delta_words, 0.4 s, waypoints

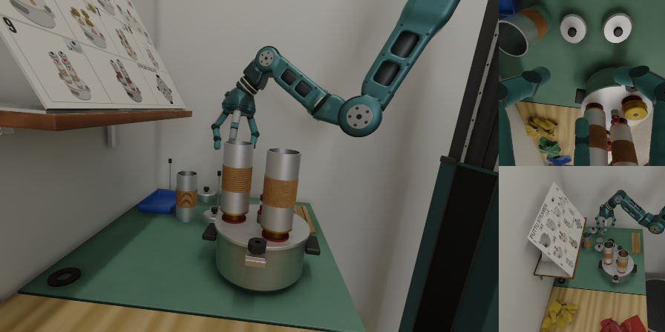R -39 110 692, -10 97 -20, 87 -2 -50, 79, tips 0 -48 153, 42 24 152, -41 24 152. Base. Camera 341, 2 22 97, 100 -7 0

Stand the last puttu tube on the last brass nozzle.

R left 123 down 66 away 34 tipnear 3 cw 5 tipright 2 open 1t500500500i500500500m500501500 B500500500
